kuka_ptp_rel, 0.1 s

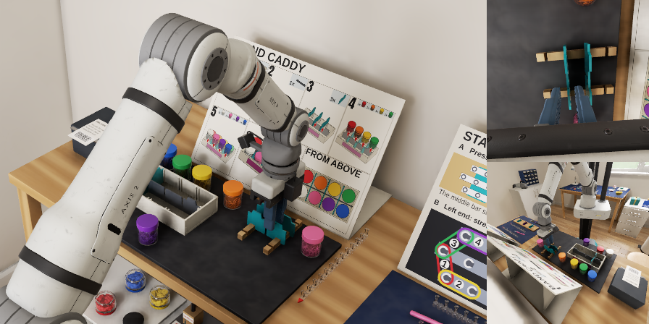R joints 21 44 93 1 44 93, 606 -210 61, 0 1 -100, 91 -42 -1, 19. Torso joints 514. Camera -441 -355 954, 80 16 -58, 23 -97 5

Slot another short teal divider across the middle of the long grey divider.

PTP_REL {A1 -0.25, A2 0.27, A3 0.10, A4 -0.85, A5 -0.64, A6 0.86}
GRIP(0.3)
